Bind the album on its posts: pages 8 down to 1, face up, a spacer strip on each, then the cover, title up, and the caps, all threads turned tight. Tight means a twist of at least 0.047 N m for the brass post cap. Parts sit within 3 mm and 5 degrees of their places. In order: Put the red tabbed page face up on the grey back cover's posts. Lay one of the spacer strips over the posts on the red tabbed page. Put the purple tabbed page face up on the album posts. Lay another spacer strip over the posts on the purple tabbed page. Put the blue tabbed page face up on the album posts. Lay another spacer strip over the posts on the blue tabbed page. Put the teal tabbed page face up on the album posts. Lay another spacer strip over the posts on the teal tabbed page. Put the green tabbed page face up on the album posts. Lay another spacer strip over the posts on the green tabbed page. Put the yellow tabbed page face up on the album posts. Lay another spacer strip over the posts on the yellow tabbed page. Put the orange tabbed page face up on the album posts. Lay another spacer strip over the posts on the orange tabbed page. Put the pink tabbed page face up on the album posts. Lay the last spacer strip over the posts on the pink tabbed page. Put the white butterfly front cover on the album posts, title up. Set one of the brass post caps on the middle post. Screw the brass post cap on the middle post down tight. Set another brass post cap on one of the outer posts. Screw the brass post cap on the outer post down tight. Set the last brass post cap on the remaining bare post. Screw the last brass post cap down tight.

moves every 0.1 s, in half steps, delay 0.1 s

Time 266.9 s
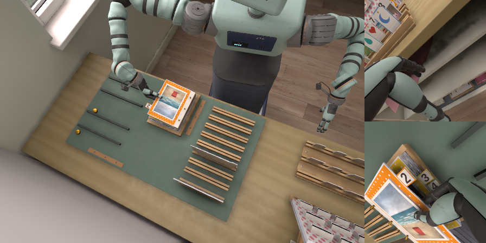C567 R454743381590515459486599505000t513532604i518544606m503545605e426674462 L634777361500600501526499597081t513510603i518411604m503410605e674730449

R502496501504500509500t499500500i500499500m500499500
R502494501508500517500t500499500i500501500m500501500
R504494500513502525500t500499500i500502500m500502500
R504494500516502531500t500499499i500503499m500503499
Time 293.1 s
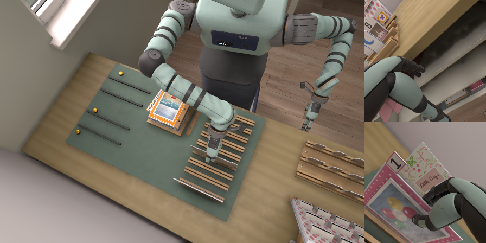C567 R510731311499600499457499410017t513524604i517554605m504554605e461670376 L618777363500600501527499596081t513510603i518411604m503410605e658730451

hold
Rt500502500i500498500m500498500
Rt500504500i500496500m500495500
Ri500496500
Rt500504500i500495500m500495500
Rt500504500i500495500m500495500
Rt500504500i500495500m500495500
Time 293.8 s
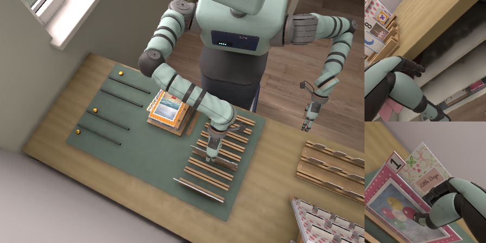C567 R510731311499600499457499410008t513528604i517550605m504549605e461670376 L618777363500600501527499596081t513510603i518411604m503410605e658730451

Rt500504500i500495500m500495500
Rt499500500m500499500
Rt500505499i500497499m500499499
Rt501509496i500496497m500498498
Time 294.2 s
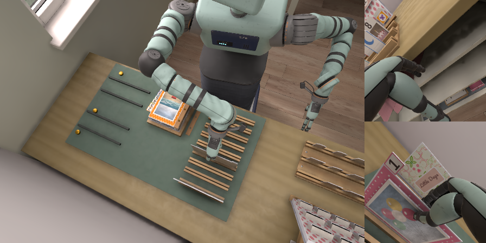C567 R510731311499600499457499410002t513530605i518545606m504545606e461670376 L618777363500600501527499596081t513510603i518411604m503410605e658730451

Rt501512495i500495497m500497498
Rt501511496
Ri499493497m500496498
Rm500495498
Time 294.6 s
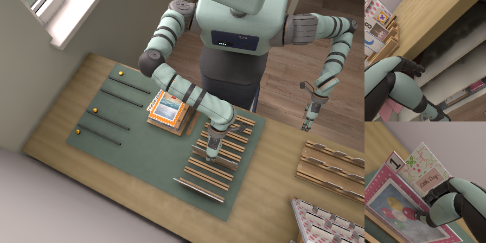C567 R510731311499600499457499410001t513532604i518545605m503545605e461670376 L618777363500600501527499596081t513510603i518411604m503410605e658730451

hold
hold
R499492502
R496486502
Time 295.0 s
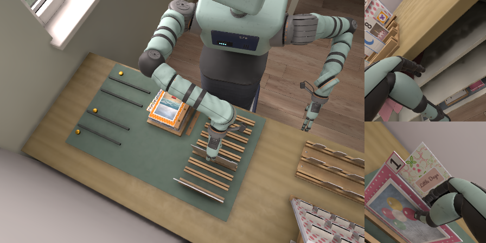C567 R510731311499600499457499410001t513532604i517545605m503545605e461670376 L618777363500600501527499596081t513510603i518411604m503410605e658730451

R491476504
R484468507
R468462513
R452458520
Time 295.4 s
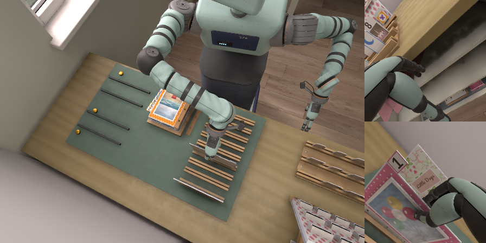C567 R509727312499600499457499410000t513532604i517545605m503545605e459668377 L618777363500600501527499596081t513510603i518411604m503410605e658730451

R431460527e436486533
R415462537e423486544
R407466543500500500500
R403468545
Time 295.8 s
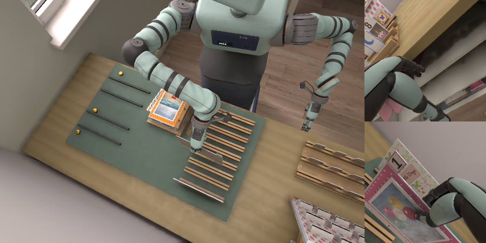C567 R495719317500600499457499410000t513532604i517545605m503544605e446663385 L618777363500600501527499596081t513510603i518411604m503410605e658730451

R407474546502502497500
R415476545503506495500
R425480545506510490500
R433484546508514484500
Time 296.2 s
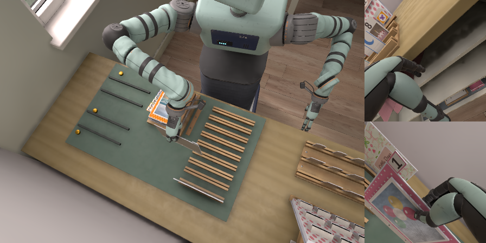C567 R475713326502600499455500410000t513532604i517545605m503544605e430661399 L618777363500600501527499596081t513510603i518411604m503410605e658730451

R445490546508520479500
R452496546509524475500
R457498546510524473500
R458498547511524471500
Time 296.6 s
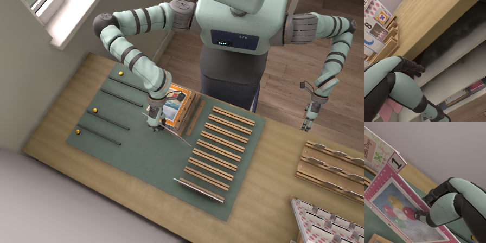C567 R462711336518598503444513418000t513532604i517545605m503544605e420663412 L618777363500600501527499596081t513510603i518411604m503410605e658730451

R458498547511524471500
R460498548511524471500
R461498546511524471500
R458498547511524471500
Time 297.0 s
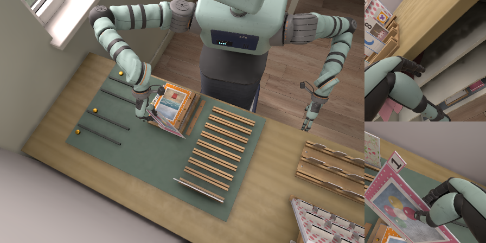C567 R454711346540592505435532431000t513532604i517545605m503544605e413666425 L618777363500600501527499596081t513510603i518411604m503410605e658730451

R458498547510524473500
R460500548510524473500
R460500548511524471500
R460498548511524471500
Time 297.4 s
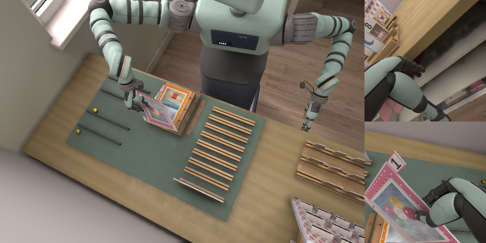C567 R446711356559581502433551446000t513532604i517545605m503544605e409668439 L618777363500600501527499596081t513510603i518411604m503410605e658730451

R462498549511524471500
R463502548510522473500
R468506546510522473500
R477512544511524471500
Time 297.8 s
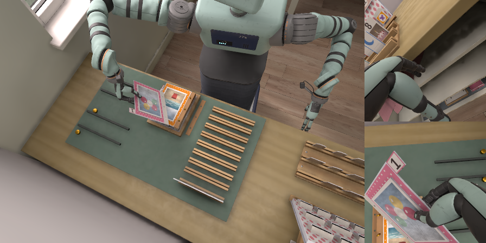C567 R437712367575566496438569463000t513532604i517545605m503544605e409669452 L618777363500600501527499596081t513510603i518411604m503410605e658730451

R486522541511524471500t500511496i500494498
R495530537510524473500
R505538534510524473500
R513546532511524471500e505510527
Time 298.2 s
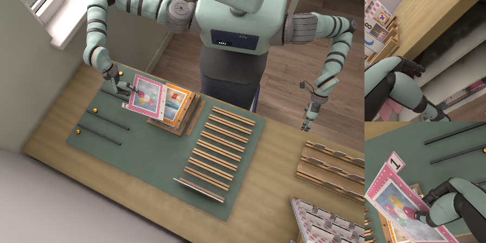C567 R434716375586549485449584480000t513532604i518545605m503544605e410670462 L618777363500600501527499596081t513510603i518411604m503410605e658730451

R519548531511524471500
R519548531510522473500
R519546531510522473500
R517544530509522475500
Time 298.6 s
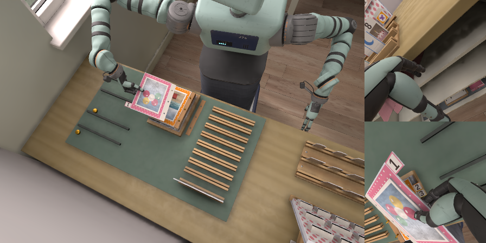C567 R438727381591531472466594495000t513532604i518545605m503544605e411672467 L618777363500600501527499596081t513510603i518411604m503410605e658730451

R515538526508518479500
R512530519506514483500
R509518513505510489500
R506508509503506495500
